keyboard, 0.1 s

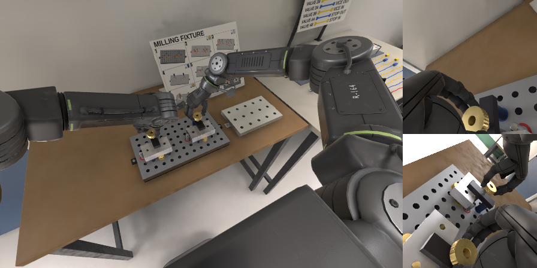R -15 476 456, 0 100 4, -91 2 -42, 28, tips 12 19 105, 19 60 105, 5 59 105, -9 36 47, -18 35 42. L -174 476 374, -4 100 -1, 82 3 -57, 27, tips 13 -19 104, 20 -58 106, 5 -59 106, -9 -36 47, -19 -35 43. Base. Camera 582, 0 79 61, 100 0 0

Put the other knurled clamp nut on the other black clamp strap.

R> f2 w1 x15 L> f2 x15
